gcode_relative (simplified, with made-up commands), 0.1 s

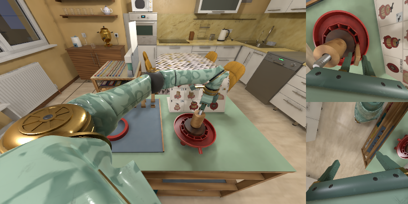R 390 -271 378, 0 0 -100, 0 100 0, 110. L 619 208 154, 0 1 -100, 95 31 0, 30. Base. Head 50 40. Camera 132 65 564, 49 59 -64, 76 -64 0

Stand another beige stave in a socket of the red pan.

T2 G91 G1 X-0.3 Y0.7 Z6.3
